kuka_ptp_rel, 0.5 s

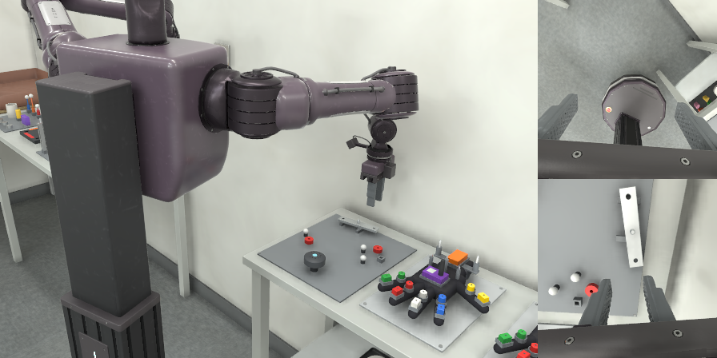R joints 89 39 -108 66 -73 6 35, 578 -304 116, 0 0 -100, 99 -12 0, 35. L joints 146 54 -139 117 -76 26 166, 424 287 315, 0 0 -100, 39 -92 0, 110. Torso joints 800. Base. Camera -679 -684 747, 79 45 -41, 50 -87 1

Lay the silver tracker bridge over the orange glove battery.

R: PTP_REL {A1 -4.38, A2 -9.46, A3 -3.07, A4 -8.51, A5 5.49, A6 1.57, A7 0.39}
L: PTP_REL {A1 0.12, A2 0.06, A3 0.03, A4 0.11, A5 -0.08, A6 0.03, A7 0.05}
